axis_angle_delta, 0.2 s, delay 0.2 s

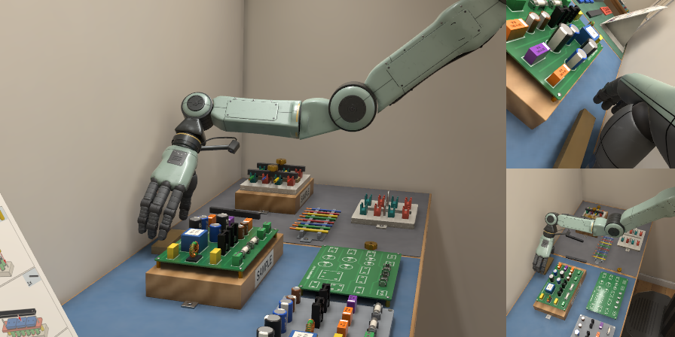R 731 214 898, 17 3 -99, -8 100 2, 115, tips 19 -21 143, 27 134 145, 6 134 145, -16 134 140. Base. Camera 149 1483 1320, 30 -93 -21, -95 -31 2

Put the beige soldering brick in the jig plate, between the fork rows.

position: 0.1 0.2 -2.6; rotation: -0.24 0.97 -0.01 0.1; thumb: 0.0 0.0 0.0; index: 0.0 -0.1 0.0; middle: 0.0 0.0 0.0; ring: 0.0 0.0 0.0
base: 0.0 0.0 0.0
